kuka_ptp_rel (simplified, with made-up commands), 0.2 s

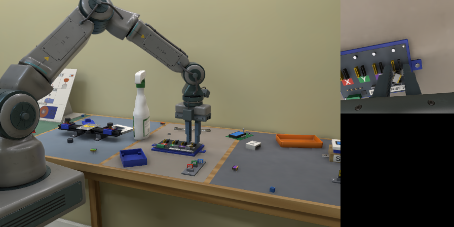R joints -4 46 -40 94 38 52 125, 568 -221 38, 2 0 -100, 7 -100 0, 19. Torso joints 407. Base. Camera -357 -737 382, 81 53 -23, 55 -84 -1

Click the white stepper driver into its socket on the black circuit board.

PTP_REL {A1 -0.87, A2 -1.05, A3 -1.15, A4 2.62, A5 2.66, A6 -2.26, A7 4.66}
